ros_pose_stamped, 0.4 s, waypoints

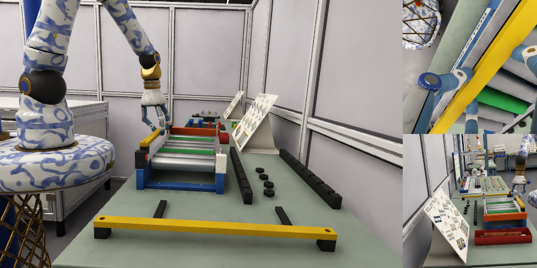R 335 205 125, 9 3 -100, 100 1 9, 62, tips 0 -4 145, 52 30 147, -43 29 146. Base. Camera 533 -672 286, -3 98 -19, 100 4 4
pose: {position: {x: 0.3349, y: 0.2046, z: 0.1252}, orientation: {x: 0.704, y: 0.709, z: 0.043, w: 0.022}}
gripper: {position: 0.0616}
thumb: {thumb_x: 0.0000, thumb_y: -0.0036, thumb_z: 0.1449}
index: {index_x: 0.0525, index_y: 0.0301, index_z: 0.1469}
middle: {middle_x: -0.0435, middle_y: 0.0291, middle_z: 0.1465}
base: {forward: 0.0000, left: 0.0000, turn_left: 0.000}

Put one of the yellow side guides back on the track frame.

pose: {position: {x: 0.3347, y: 0.2048, z: 0.1019}, orientation: {x: 0.704, y: 0.708, z: 0.045, w: 0.023}}
gripper: {position: 0.0469}
thumb: {thumb_x: 0.0000, thumb_y: 0.0059, thumb_z: 0.1394}
index: {index_x: 0.0497, index_y: 0.0234, index_z: 0.1472}
middle: {middle_x: -0.0377, middle_y: 0.0199, middle_z: 0.1460}
